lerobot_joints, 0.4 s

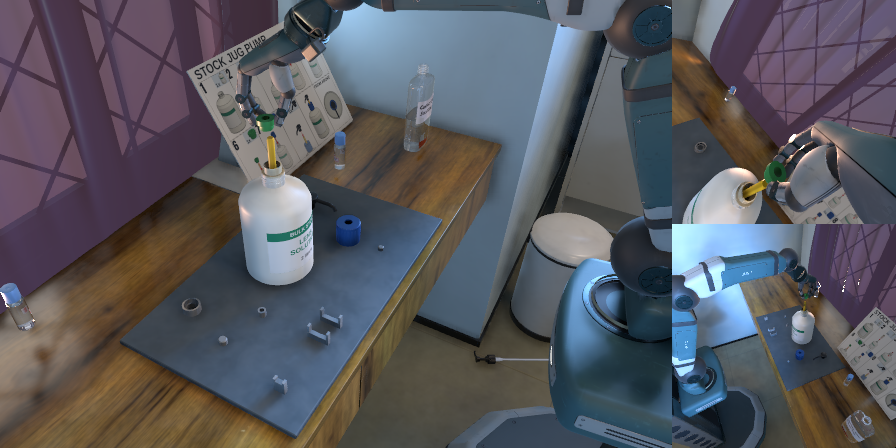R joints -3 13 83 47 0, 640 43 316, 0 0 -100, 100 5 0, 18, tips 15 31 124, 25 67 125, 6 61 125. Torso joints 466. Base. Camera 251 712 721, 30 -72 -63, -92 -38 0
{"j1.pos": -2.8, "j2.pos": 12.7, "j3.pos": 83.1, "j4.pos": 47.1, "j5.pos": 0.2, "grip.pos": 19, "thumb_x.pos": 14.9, "thumb_y.pos": 31.2, "thumb_z.pos": 123.6, "index_x.pos": 24.6, "index_y.pos": 67.0, "index_z.pos": 125.3, "middle_x.pos": 5.7, "middle_y.pos": 61.3, "middle_z.pos": 124.7, "t1.pos": 466.2, "forward.pos": 0.0, "left.pos": 0.0, "turn_left.pos": 0.0}

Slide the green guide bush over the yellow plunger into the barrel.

{"j1.pos": -2.3, "j2.pos": 12.5, "j3.pos": 87.6, "j4.pos": 42.7, "j5.pos": 0.3, "grip.pos": 3, "thumb_x.pos": 18.9, "thumb_y.pos": 53.2, "thumb_z.pos": 115.6, "index_x.pos": 21.6, "index_y.pos": 50.0, "index_z.pos": 120.3, "middle_x.pos": 5.7, "middle_y.pos": 54.1, "middle_z.pos": 122.0, "t1.pos": 466.2, "forward.pos": -0.2, "left.pos": 0.0, "turn_left.pos": 0.0}
